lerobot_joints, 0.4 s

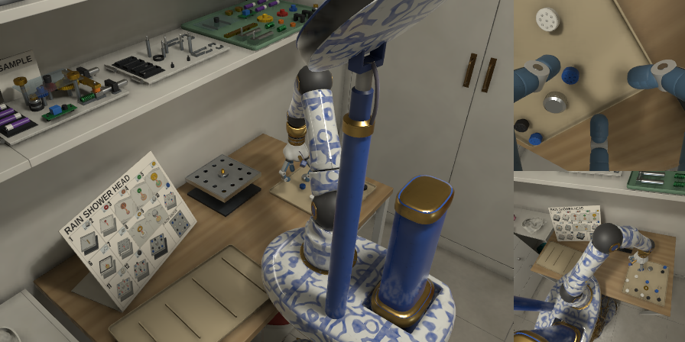R joints 38 35 -4 107 5 38 -68, 399 -299 90, 1 0 -100, 92 39 1, 60, tips 0 -46 147, 30 17 137, -28 16 135. Torso joints 578. Base. Camera -408 829 1118, 53 -61 -59, -76 -65 -2
{"j1.pos": 38.2, "j2.pos": 34.9, "j3.pos": -4.4, "j4.pos": 107.0, "j5.pos": 4.8, "j6.pos": 38.1, "j7.pos": -68.2, "grip.pos": 42, "thumb_x.pos": 0.0, "thumb_y.pos": -46.4, "thumb_z.pos": 146.6, "index_x.pos": 30.0, "index_y.pos": 17.5, "index_z.pos": 137.0, "middle_x.pos": -28.5, "middle_y.pos": 16.3, "middle_z.pos": 135.2, "t1.pos": 577.9, "forward.pos": 0.0, "left.pos": 0.0, "turn_left.pos": 0.0}

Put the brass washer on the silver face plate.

{"j1.pos": 49.2, "j2.pos": 37.7, "j3.pos": -6.0, "j4.pos": 109.1, "j5.pos": 6.6, "j6.pos": 33.5, "j7.pos": -73.7, "grip.pos": 31, "thumb_x.pos": 0.0, "thumb_y.pos": -30.3, "thumb_z.pos": 136.6, "index_x.pos": 25.3, "index_y.pos": 14.6, "index_z.pos": 132.0, "middle_x.pos": -25.3, "middle_y.pos": 14.9, "middle_z.pos": 132.3, "t1.pos": 577.9, "forward.pos": 0.0, "left.pos": 0.0, "turn_left.pos": 0.0}
